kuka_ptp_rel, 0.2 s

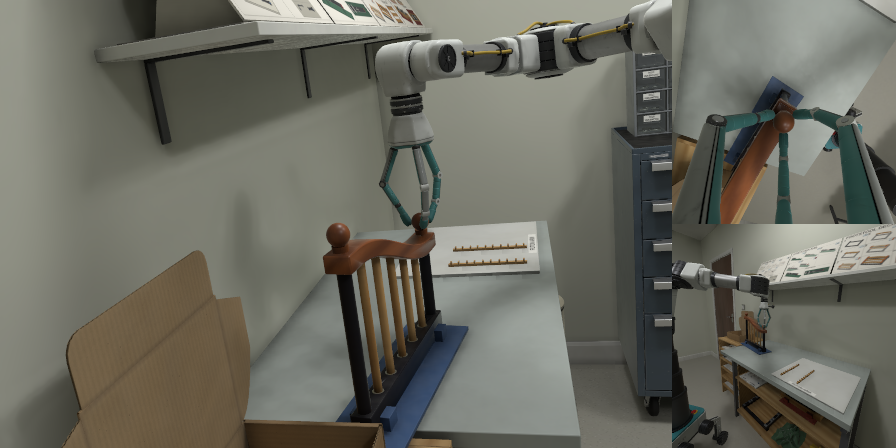R joints 58 80 -56 115 86 -94 -113, 462 -470 244, 0 1 -100, -83 56 1, 32, tips 0 -23 200, 19 11 200, -20 11 200. Torso joints 460. Base. Camera 824 637 560, -17 -95 -25, -97 21 -14

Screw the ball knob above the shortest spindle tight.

PTP_REL {A1 -0.56, A2 0.03, A3 0.48, A4 0.14, A5 -0.11, A6 0.09, A7 -18.63}
GRIP(16.4)
SET_thumb({thumb_x 0.0, thumb_y 1.5, thumb_z -0.4})
SET_index({index_x -4.8, index_y -2.6, index_z -0.8})
SET_middle({middle_x 1.2, middle_y -0.3, middle_z -0.8})
